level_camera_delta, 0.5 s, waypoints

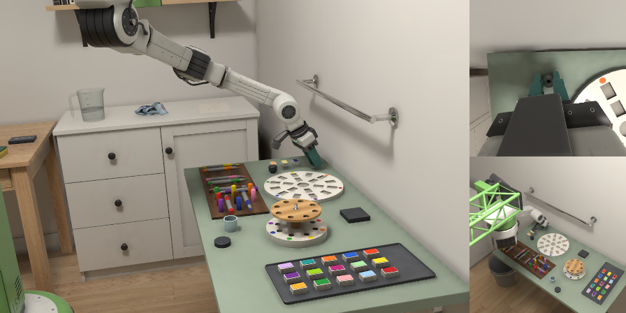R 247 549 1551, 44 88 16, 34 0 -94, 23. Base. Camera 1334, -2 32 95, 100 5 0

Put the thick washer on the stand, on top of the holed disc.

R469447372500564500477 B500500500
